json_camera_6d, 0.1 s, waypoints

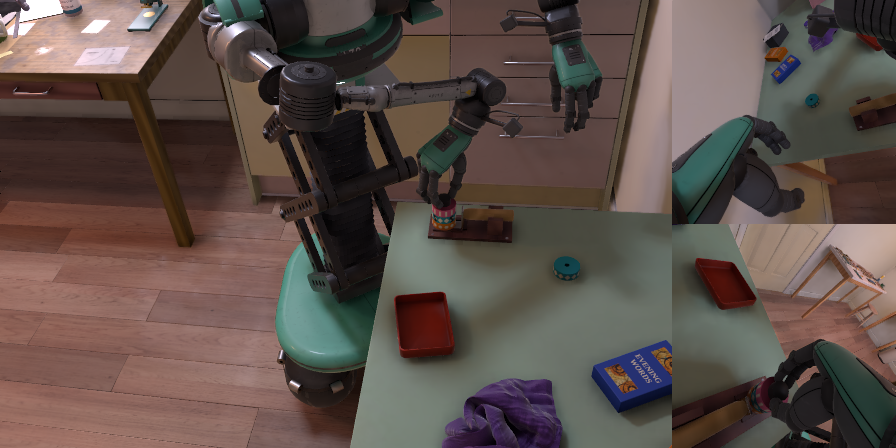R 208 -53 1387, 11 73 67, -86 41 -30, 19, tips 15 30 124, 24 65 125, 6 64 125, -10 40 65, -22 39 59. L 435 -207 1376, 12 74 67, -19 -64 74, 54, tips 15 -12 124, 24 -81 126, 6 -81 125, -10 -41 66, -21 -39 60. Base. Camera 993, -10 -74 -67
{"right": {"position": [0.208, -0.053, 1.387], "rotation": [0.497, 0.543, -0.677, -0.861, 0.409, -0.304], "gripper": 0.019, "thumb": [0.015, 0.030, 0.124], "index": [0.024, 0.065, 0.125], "middle": [0.006, 0.064, 0.125], "ring": [-0.010, 0.040, 0.065], "little": [-0.022, 0.039, 0.059]}, "left": {"position": [0.435, -0.207, 1.376], "rotation": [-0.975, 0.214, -0.067, -0.192, -0.643, 0.742], "gripper": 0.054, "thumb": [0.015, -0.012, 0.124], "index": [0.024, -0.081, 0.126], "middle": [0.006, -0.081, 0.125], "ring": [-0.010, -0.041, 0.066], "little": [-0.021, -0.039, 0.060]}, "base": [0.000, 0.000, 0.000]}

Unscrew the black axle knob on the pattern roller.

{"right": {"position": [0.208, -0.053, 1.388], "rotation": [0.574, 0.504, -0.646, -0.811, 0.457, -0.364], "gripper": 0.004, "thumb": [0.017, 0.049, 0.118], "index": [0.022, 0.055, 0.122], "middle": [0.006, 0.057, 0.122], "ring": [-0.010, 0.040, 0.063], "little": [-0.021, 0.039, 0.057]}, "left": {"position": [0.435, -0.207, 1.376], "rotation": [-0.975, 0.214, -0.067, -0.192, -0.642, 0.742], "gripper": 0.054, "thumb": [0.015, -0.012, 0.124], "index": [0.024, -0.082, 0.126], "middle": [0.006, -0.081, 0.125], "ring": [-0.009, -0.041, 0.066], "little": [-0.021, -0.039, 0.060]}, "base": [0.001, 0.000, 0.000]}
